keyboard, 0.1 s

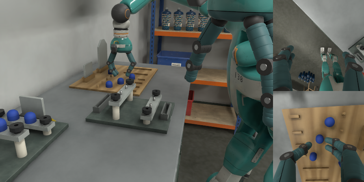R -58 273 907, 1 100 0, -96 0 27, 34, tips 0 -26 145, 12 25 146, -12 25 147. L 121 104 280, 0 100 0, -42 0 91, 126, tips 0 75 145, 12 -74 147, -12 -74 147. Base. Camera 1180, 1 36 93, 100 -2 0

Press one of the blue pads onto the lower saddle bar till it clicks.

R> a1 f6
